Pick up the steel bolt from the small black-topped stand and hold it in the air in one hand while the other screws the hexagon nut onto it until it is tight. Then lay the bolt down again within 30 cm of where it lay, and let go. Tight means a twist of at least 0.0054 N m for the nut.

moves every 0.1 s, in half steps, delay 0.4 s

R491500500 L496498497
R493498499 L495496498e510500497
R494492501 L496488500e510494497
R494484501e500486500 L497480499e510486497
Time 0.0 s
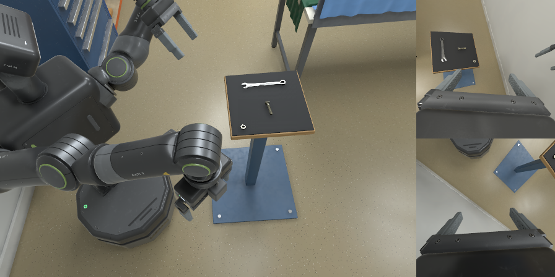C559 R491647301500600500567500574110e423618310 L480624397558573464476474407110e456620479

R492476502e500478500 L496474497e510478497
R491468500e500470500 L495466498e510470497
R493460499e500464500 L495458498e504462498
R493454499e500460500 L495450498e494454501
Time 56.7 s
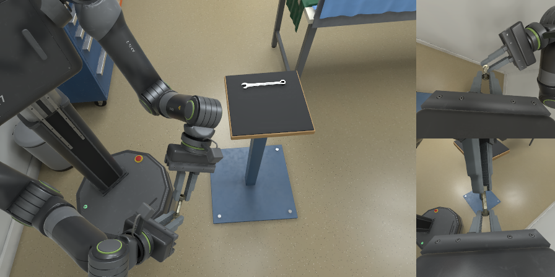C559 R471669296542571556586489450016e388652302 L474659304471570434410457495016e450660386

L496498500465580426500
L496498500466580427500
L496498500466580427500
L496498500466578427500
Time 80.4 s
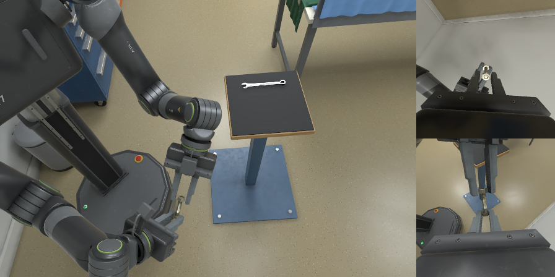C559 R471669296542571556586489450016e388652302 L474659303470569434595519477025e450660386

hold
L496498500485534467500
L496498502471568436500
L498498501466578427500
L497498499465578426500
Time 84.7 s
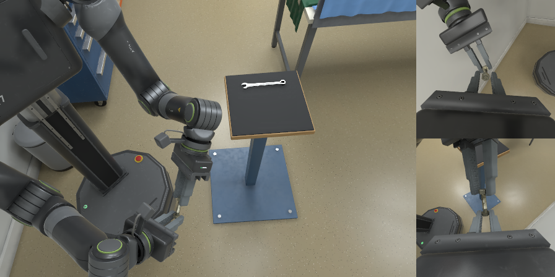C559 R471669296542571556586489450016e388652302 L474659303470569435440540570025e450660386

L496498502535422574500
L498498501535422574500
L498498501535422574500
L498498501534422573500
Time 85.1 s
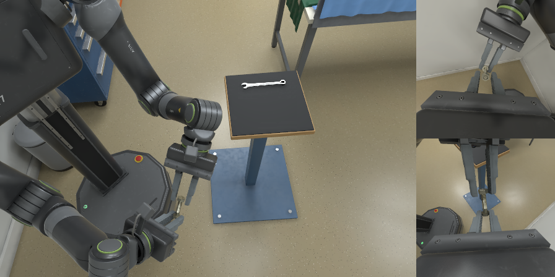C559 R471669296542571556586489450016e388652302 L474660302470569434405480522025e450660385

L498498501534422573500
L496498500535422574500
L496500500535422574500
L498498501535422574500
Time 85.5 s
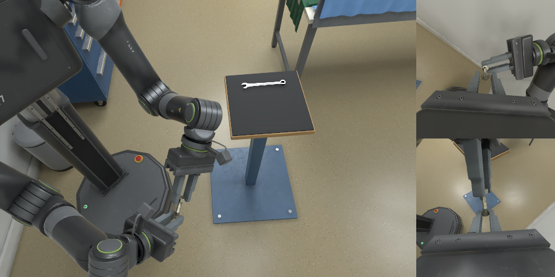C559 R471669296542571556586489450016e388652302 L474659303470569435437434459025e450660386

L498498501535422574500
L498498501535422574500
L498500501536420574500
L498498501536422574500
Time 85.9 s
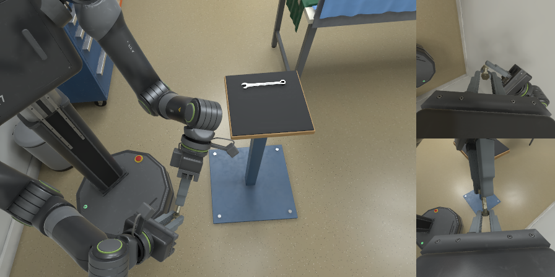C559 R471669296542571556586489450016e388652302 L474660303470569434514435425025e450660386

L496498500532428569475
L496498502520454542500
L498498501
L497498499501498502500
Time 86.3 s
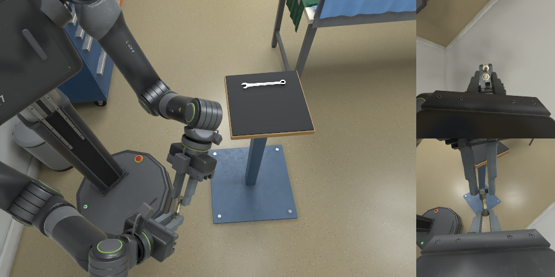C559 R471669296542571556586489450016e388652302 L474660303470569435582483445025e450660386

hold
hold
hold
hold
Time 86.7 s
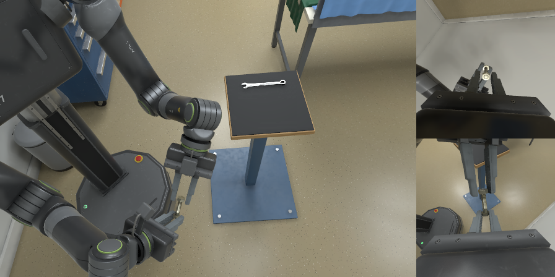C559 R471669296542571556586489450016e388652302 L474659303470570435595519477025e449660385

L496498502484534470500
L496498502469568437500
L498498501465578426500
L497498499465578426500
L497498499465578426500
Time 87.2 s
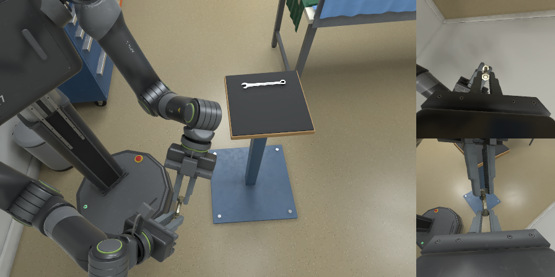C559 R471669296542571556586489450016e388652302 L474659302470570435595519477016e450660385

L496498502465578426500
L496498502465578426500
L498498501465580426500
L497498499465580428500
